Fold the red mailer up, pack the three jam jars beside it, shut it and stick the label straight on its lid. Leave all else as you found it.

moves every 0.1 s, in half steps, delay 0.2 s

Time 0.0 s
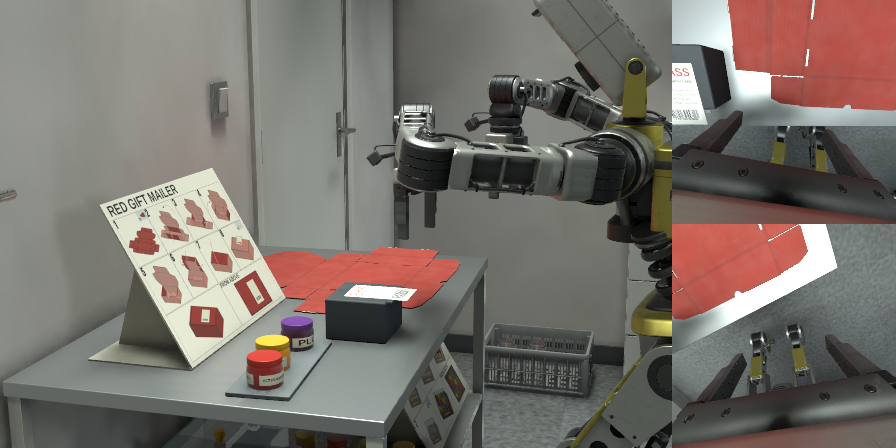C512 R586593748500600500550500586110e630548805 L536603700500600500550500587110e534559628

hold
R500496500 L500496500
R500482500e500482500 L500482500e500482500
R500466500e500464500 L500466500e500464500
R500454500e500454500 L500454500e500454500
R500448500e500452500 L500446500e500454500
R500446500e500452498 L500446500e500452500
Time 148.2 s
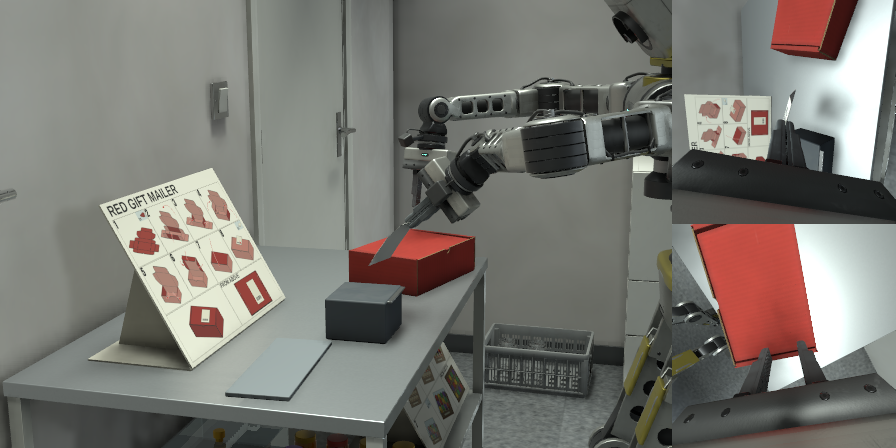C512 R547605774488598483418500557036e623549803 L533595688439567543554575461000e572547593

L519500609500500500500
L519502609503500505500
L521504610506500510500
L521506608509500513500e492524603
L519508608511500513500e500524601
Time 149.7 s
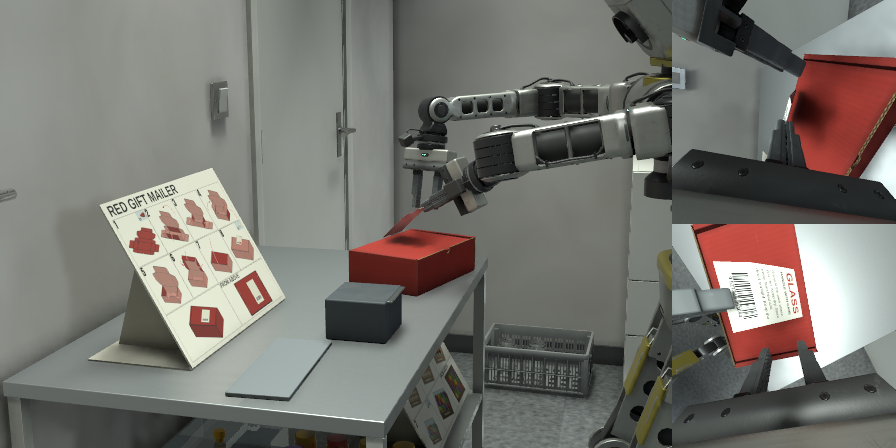C512 R547605774488598483418500557036e623549803 L544601753430550550541586471000e569560656

L505524495
L511536490
L515538487
R491510486507500496500 L517536488
R477526459517500488500 L515534489e504514501
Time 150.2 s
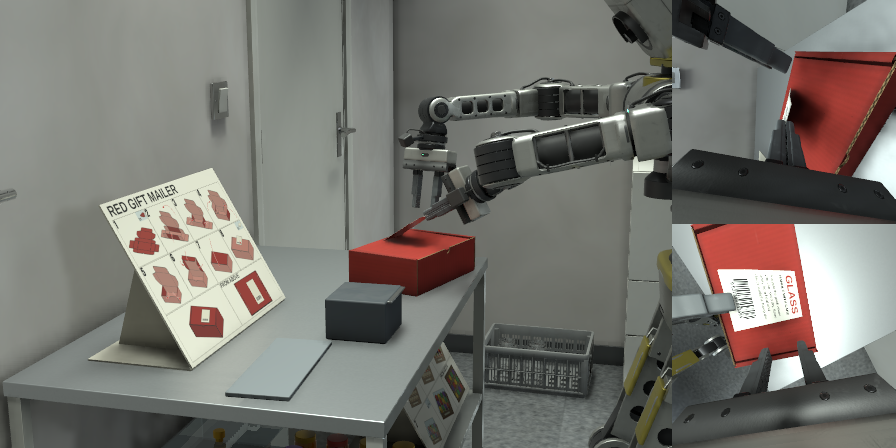C512 R547605774488598483418500557036e623549803 L547607751430550550541586471000e569564654

R465534442520502484500 L510530492
R463532442517502488500 L505524495
R468532451512500493500 L505520497
R474534461509500496500 L502516499
R483532475507500498500 L502512499
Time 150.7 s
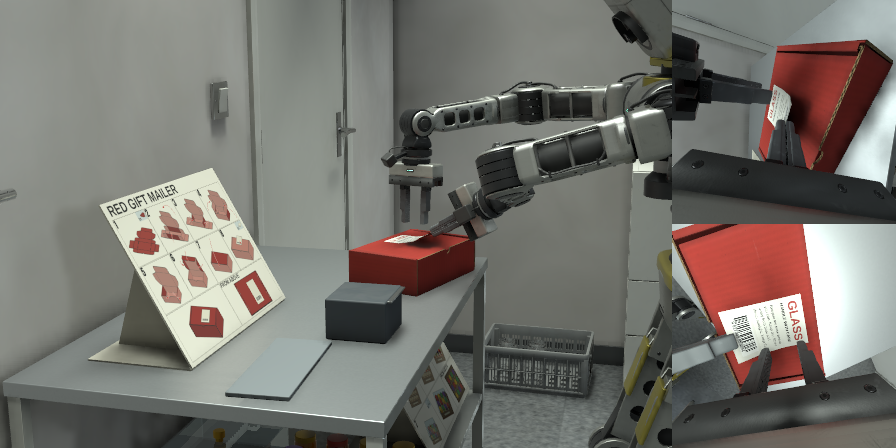C512 R539613761499600497419501558036e606551790 L549615749430550550541586471000e570568654

R493528488 L502506499
R498522500
R500518500
R500512500
hold
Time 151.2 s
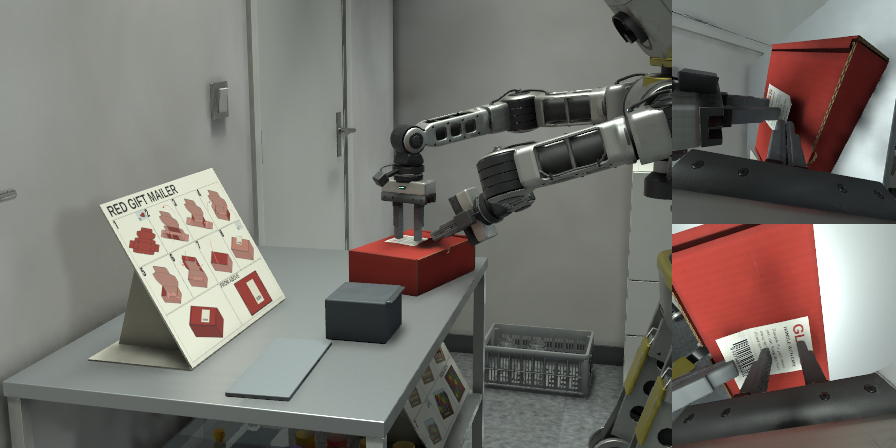C512 R536620758500600500418500558036e602553786 L549616749430550550541587471000e570569654

hold
L502498500500500500514
L502494499
L502492499
L507492496499500498500
L517490488491500486500
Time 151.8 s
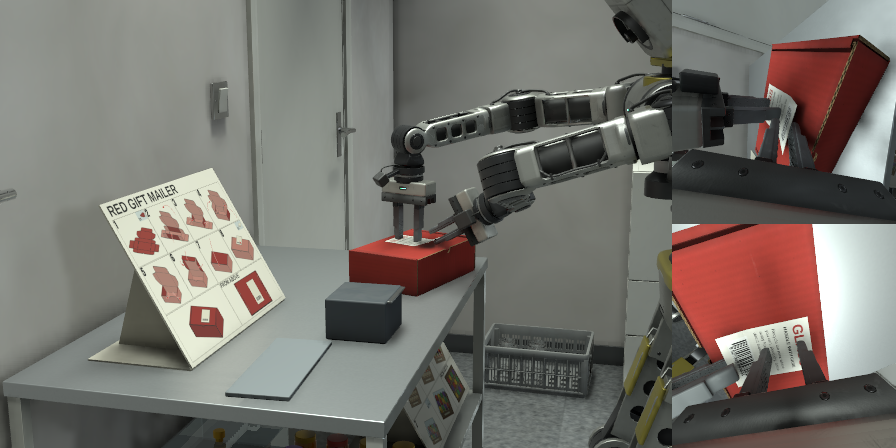C512 R536620758499600501419499558036e602554786 L549616749430550550540587471014e570569654

L521490480481498475500
L513488470476498470500
R502506500 L499486461477500468500
R502496499 L486484454479500468500
R507484496 L477482451479500468500
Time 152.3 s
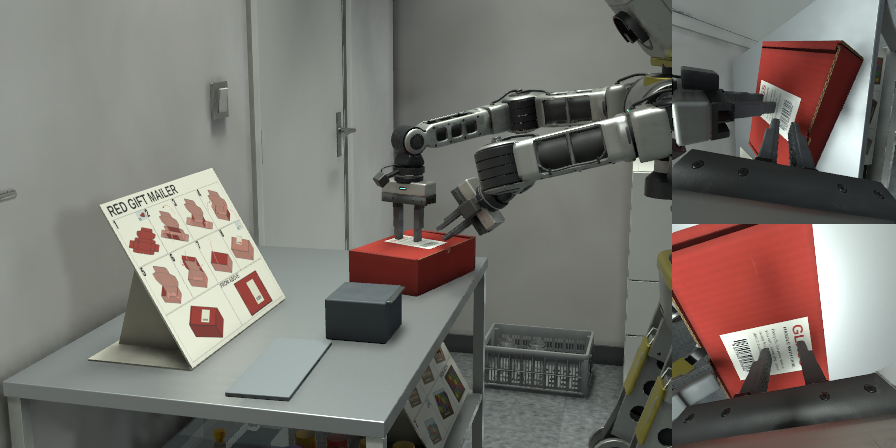C512 R536620758499600501419499558036e602554786 L553613743440568542555573460014e567562650

R520484486 L462478446480500471500
R529494480e513490515 L446474442483500475500
R522512485 L441474438485500478500
R510524492 L441476438485500478500
R503520497 L440476440484500480500
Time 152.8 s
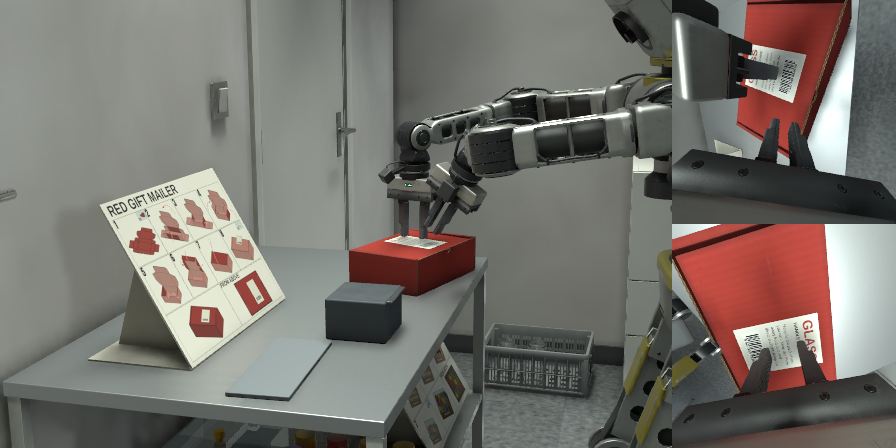C512 R540618756500600500418500558036e604552788 L545608730459586529570550450014e564556642

R502506499 L446476444486500480500e496474483
R502496499 L465484465491500487500
R507484496
R520482486
R530494478
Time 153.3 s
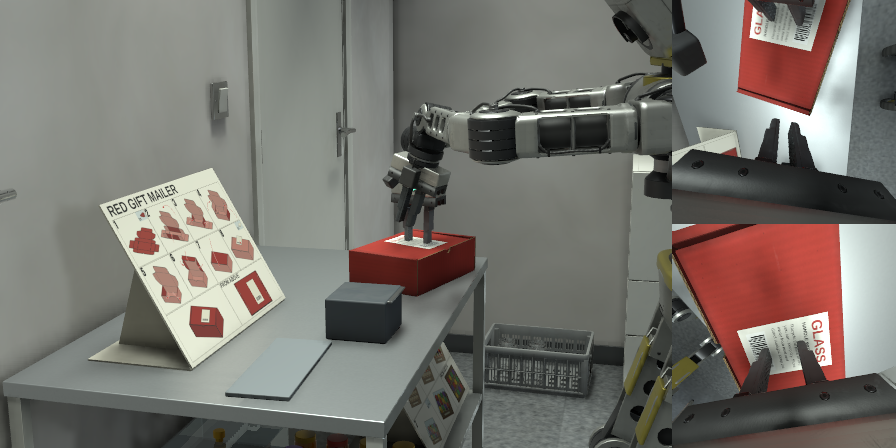C512 R542620755500600500419499558036e604553788 L531602716475595518578531445014e563550636

R523512483
R510524492
R502520499
hold
hold
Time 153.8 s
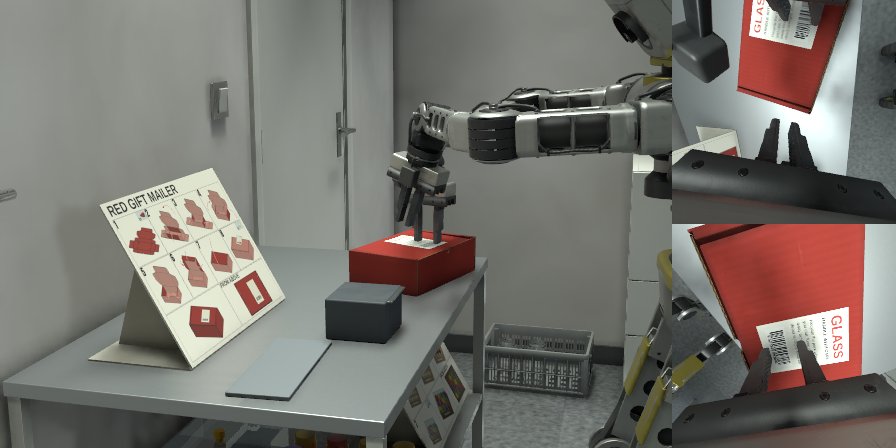C512 R546620751500600500419500558036e606553790 L531602716475595518578531445014e563549636

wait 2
L498500500
L496500501
hold
L498502501
hold
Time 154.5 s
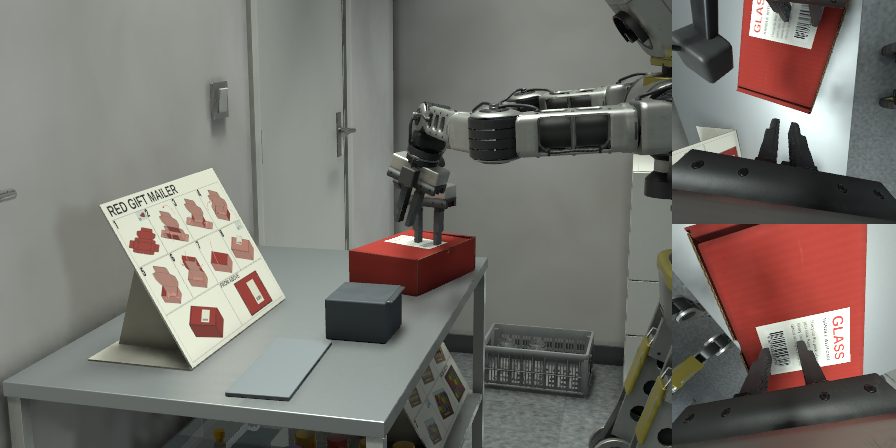C512 R546620751499600501419499558036e606553790 L531601716475595518577531445014e563550637

hold
R502484500499500498540 L500500500500500500540
R503460503499500498540 L500500500500500500540
R513438522493500502532 L500500500500500500540
R526430545488500507500e555470552 L500500500500500500526
R536432562483500512500e577472564
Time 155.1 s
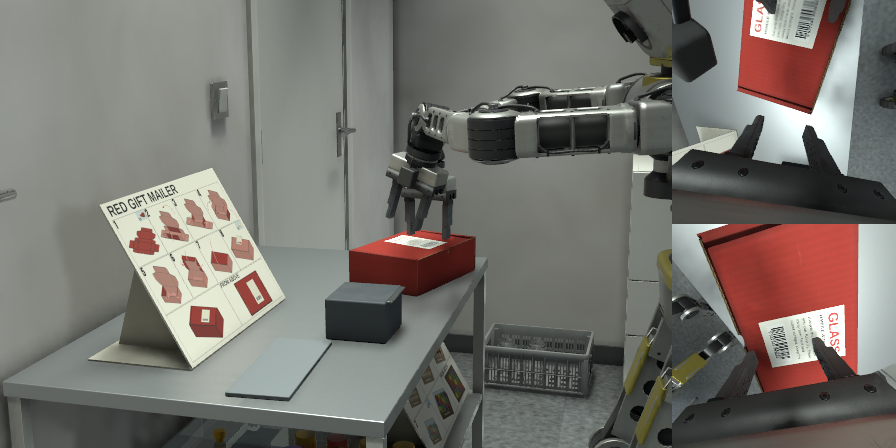C512 R548613753499600499419500558080e608551793 L531602716475595518577531445068e563550637

R541438568480500514500e590478563 L500500500
R545444570478500513500
R544452566480500514500
R527470541487500509500
hold
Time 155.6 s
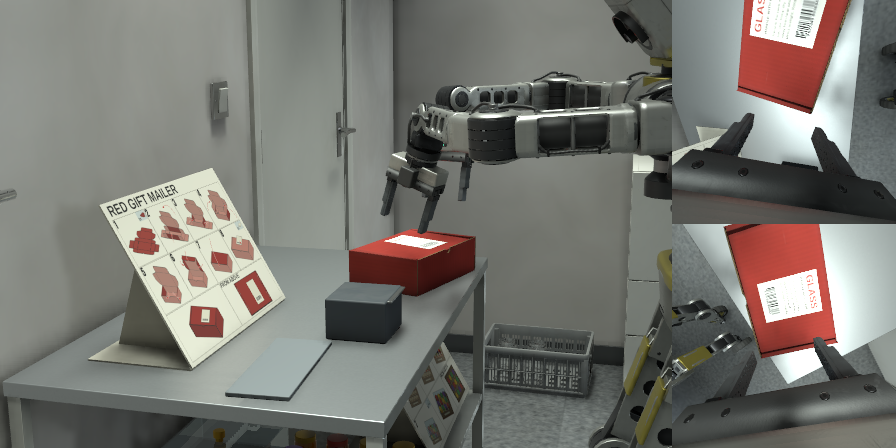C512 R559597770486597481419500558080e633546808 L531602716475595518577531445080e563550637

hold
R500502500
R502502500500500500500
hold
L502500500
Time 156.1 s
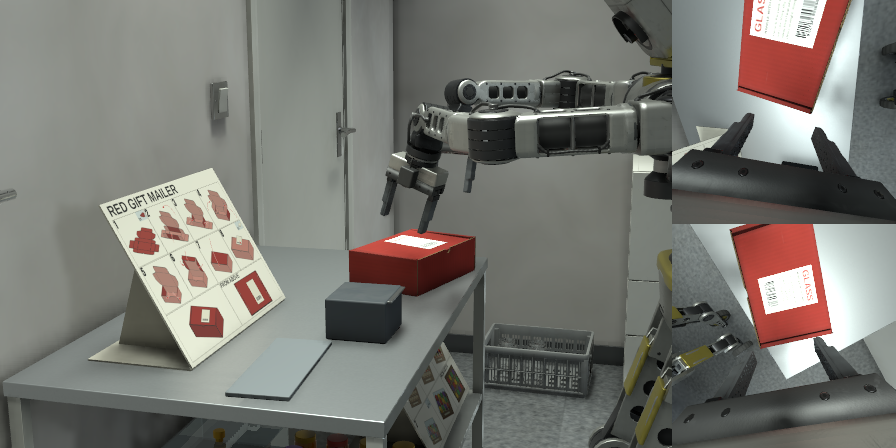C512 R560595772485597479419500558080e635546809 L531602716475595518577531445080e563550637

hold
hold
hold
hold
hold
hold
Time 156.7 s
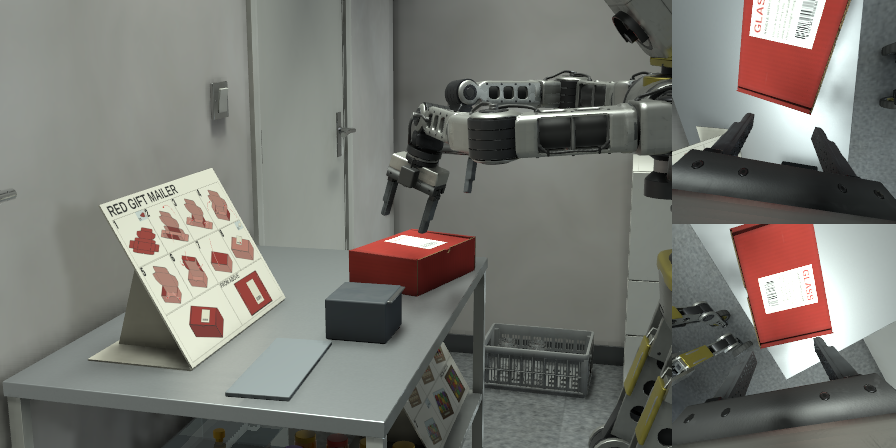C512 R560595772485597479419500558080e636546809 L531602716475595518577531445080e563550637

hold
hold
hold
hold
hold
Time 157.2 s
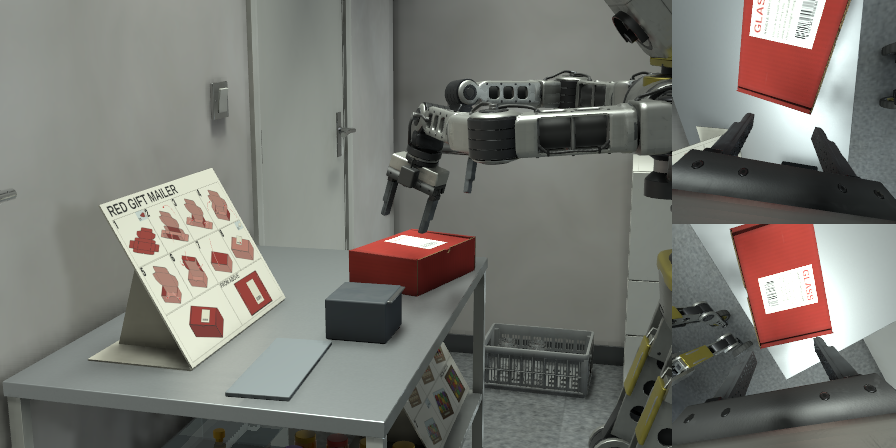C512 R560595772485597479419500558080e636546809 L531602716475595518577531445080e563550637

done
